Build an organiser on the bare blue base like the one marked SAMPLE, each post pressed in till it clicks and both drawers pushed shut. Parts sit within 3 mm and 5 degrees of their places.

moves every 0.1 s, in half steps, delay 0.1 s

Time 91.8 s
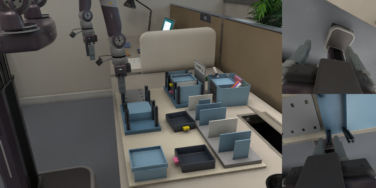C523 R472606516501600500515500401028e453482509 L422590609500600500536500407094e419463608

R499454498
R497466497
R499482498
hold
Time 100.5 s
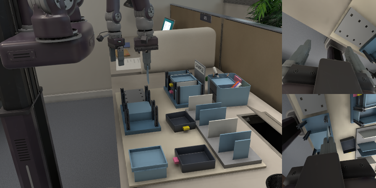C523 R501582513501600501599499514002e478464484 L463590573500600499548500412094e462463572

R496526498
R499508498
hold
R499498498500500500500
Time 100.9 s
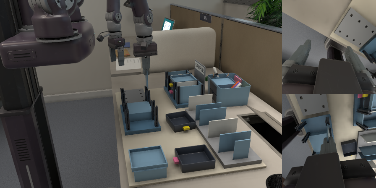C523 R500587513501600501599499516002e479468487 L463590573500600499548500412094e462463572

hold
hold
R499504498
R499510498
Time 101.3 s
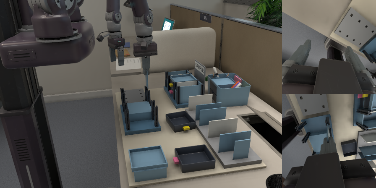C523 R500587513501600501599499516002e479468487 L463590573500600499548500412094e462463572

R499512498
R499516498
R499534498
R499554498
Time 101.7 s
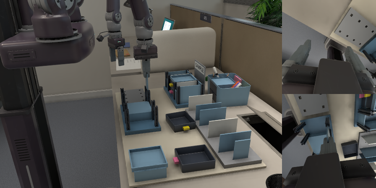C523 R500591513501600501599499516002e479471488 L463590573500600499548500412094e462463572

R497570497
R499574498
R497560497
R497536497
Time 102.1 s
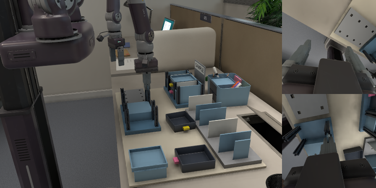C523 R500606513500600500599500516002e482483491 L463590573500600499548500412094e462463572

R497518497
hold
hold
hold
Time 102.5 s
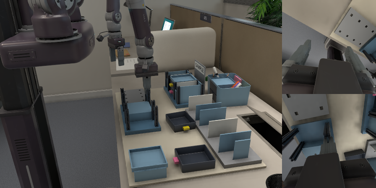C523 R500609513501600501599499516002e483487492 L463590573500600499548500412094e462463572

R499500498500500500520
hold
hold
hold
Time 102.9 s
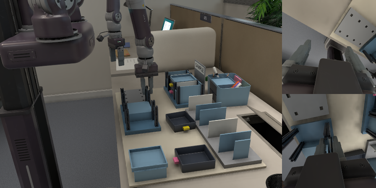C523 R500609513501600500599499516022e483488492 L463590573500600499548500412094e462463572

hold
hold
R497476497
R502452496500502500500
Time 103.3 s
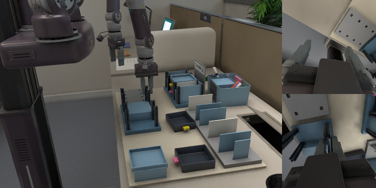C523 R500609513501600500599499516022e483488492 L463590573500600499548500412094e462463572

R517442486500512500500
R530446471500524500500
R544468462500532500500
R548490458500536500500
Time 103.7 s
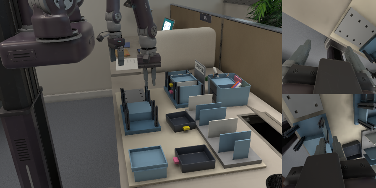C523 R505597510501600501600499504022e484478488 L463590573500600499548500412094e462463572

R551500458500538500500
R551502458500538500500
R550502457500538500500
R550500457500540500500
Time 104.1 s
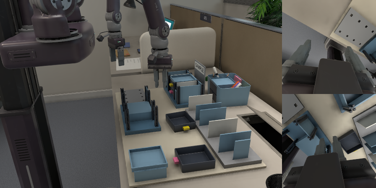C523 R516598501501600501597500476022e491478481 L463590573500600499548500412094e462463572

R550500457499538498500
R550500457499538498500
R550502457500538500500
R550502457500538500500
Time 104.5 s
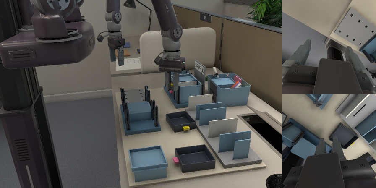C523 R527598492500600500586500449022e497480474 L463590573500600499548500412094e462463572

R551500458499538498500
R550500457499538498500
R550500457500538500500
R551500458502538499500
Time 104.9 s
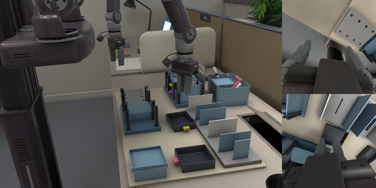C523 R539599483500600500568500427022e503483467 L463590573500600499548500412094e462463573

R550502457500538497500
R550502457499538498500
R550500457500538500500
R550500457500538500500
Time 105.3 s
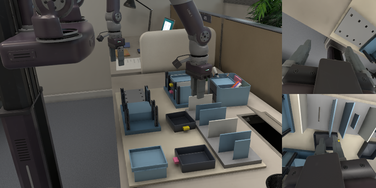C523 R550599474500600500544500410022e508487460 L463590573500600499548500412094e462463573

R550502457499538498500
R545506461499536498500
R530520474502524499500
R515532487502512499500
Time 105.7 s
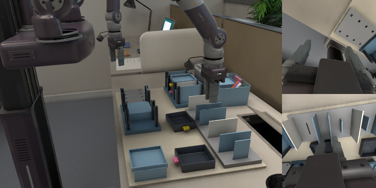C523 R560601465500600500519500402022e512493454 L463590573500600500548500412094e462463573

R503524495
R500506497
hold
hold
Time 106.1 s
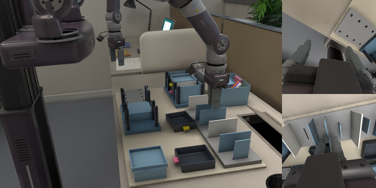C523 R562605464501600500516500401022e513498453 L463590573500600500548500412094e462463573

hold
R499514498
R497528500
R497536500
R497532500
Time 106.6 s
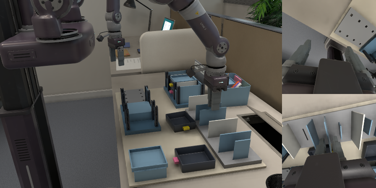C523 R561608464501600500516500401022e513501453 L463590573500600500548500412094e462463573

R497520500
hold
R499498498
R499498498500500500478
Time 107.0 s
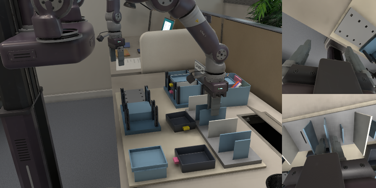C523 R561613465501600500516500401022e513506453 L463590573500600500548500412094e462463573

hold
R499498498
hold
hold
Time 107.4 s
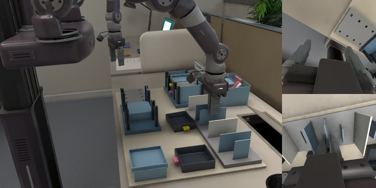C523 R561613465501600500516500401003e513506453 L463590573500600500548500412094e462463573

hold
hold
hold
R499476496
R499452496
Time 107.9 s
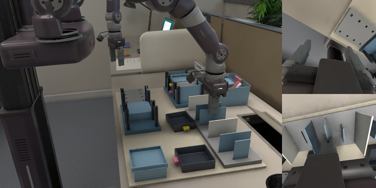C523 R561613465500600501516501401002e513506453 L463590573500600499548500412094e462463573

R493422498497496500500
R485408505500490500500
R472412514501480502500
R458434518500470503500
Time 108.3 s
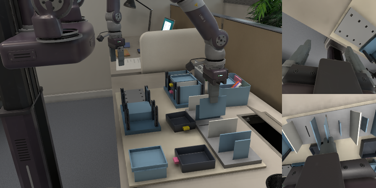C523 R560599465502600501519500402002e512492453 L463590573500600500548500412094e462463573

R450458522498464501500
R450476522500462500500
R449484523501462502500
R450486522501462502500
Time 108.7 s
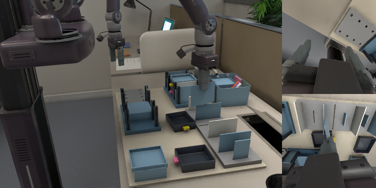C523 R551589470501600500542500409002e507479456 L463590573500600499548500412094e462463573

R450486522500462500500
R449488520498462501500
R449488520498462501500
R450486522501462502500
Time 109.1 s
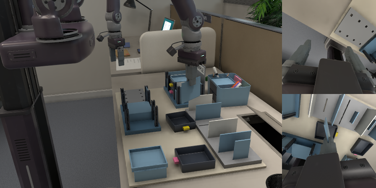C523 R541586475501600500566500425002e502473460 L463590573500600500548500412094e462463573

R450486522501464502500
R450488522500464500500
R452486521500462500500
R450486519500462500500
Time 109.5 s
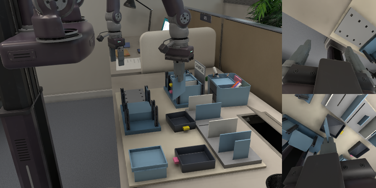C523 R530584480501600500584499446002e496467464 L463590573500600499548500412094e462463573

R450486522500464500500
R450488522501464502500
R450488522501462502500
R450488519500462500500
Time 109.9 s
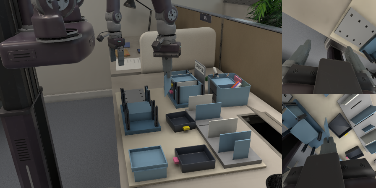C523 R520581485501600500596499472002e490463468 L463590573500600499548500412094e462463573

R450488519500462500500
R450490519500464500500
R453500519500466500500
R458514518501468502500
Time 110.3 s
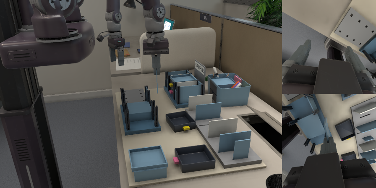C523 R509579490501600500600499500002e484459471 L463590573500600499548500412094e462463572

R472532511501480502500
R490540504500492500500
R497526500
hold
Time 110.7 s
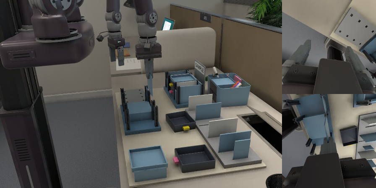C523 R503585493501600500599499516002e483463476 L463590573500600499548500412094e462463572

R497498497
hold
R499500496
R500506497
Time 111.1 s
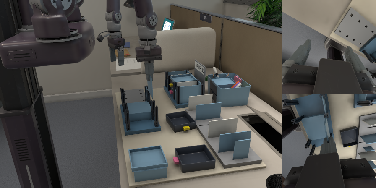C523 R503586493501600500599499516002e483464476 L463590573500600499548500412094e462463572

R499510498
R499512498
R497516497
R499534496
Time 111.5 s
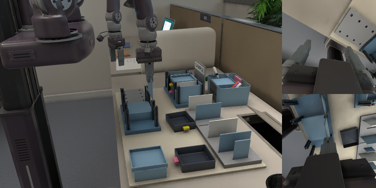C523 R503588493501600500599499516002e484466477 L463590573500600499548500412094e462463572

R500554497
R500570497
R499574498
R499560498
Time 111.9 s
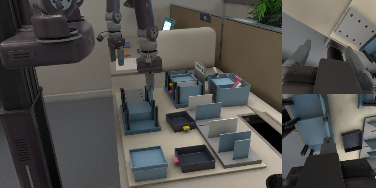C523 R504600493500600500599500516002e488476479 L463590573500600499548500412094e462463572

R497538497
R497516497
R497504497
hold
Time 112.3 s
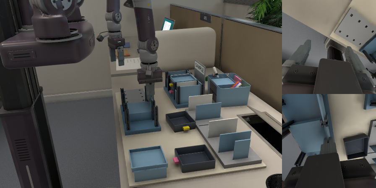C523 R504609493501600501599499516002e490484481 L463590573500600499548500412094e462463572

hold
R499500498500500500520
hold
hold
